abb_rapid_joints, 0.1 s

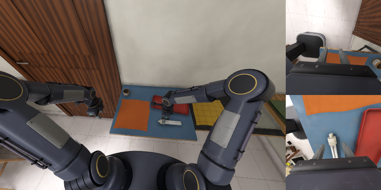R joints -1 42 17 112 -48 43 -31, 415 -111 74, 0 0 -100, 100 -8 0, 58. L joints 21 19 5 117 -31 43 -82, 374 324 123, 0 0 -100, 100 3 0, 38. Torso joints 517. Base. Camera 50 7 746, 64 5 -77, 8 -100 0
T_ROB_R: MoveAbsJ [-1.1,42.0,16.6,112.0,-47.9,43.5,-31.0], vmax, fine, tool0;
T_ROB_R: g_MoveTo 58.4;
T_ROB_L: MoveAbsJ [21.1,18.6,5.1,117.0,-31.5,43.0,-81.7], vmax, fine, tool0;
T_ROB_L: g_MoveTo 37.9;
Set_torso [516.6];
Set_base [0.0,0.0,0.0];

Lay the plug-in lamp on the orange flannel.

T_ROB_R: MoveAbsJ [-0.8,43.7,16.3,112.0,-49.8,42.3,-33.1], vmax, fine, tool0;
T_ROB_L: MoveAbsJ [22.3,18.7,5.5,117.4,-31.9,42.3,-85.7], vmax, fine, tool0;
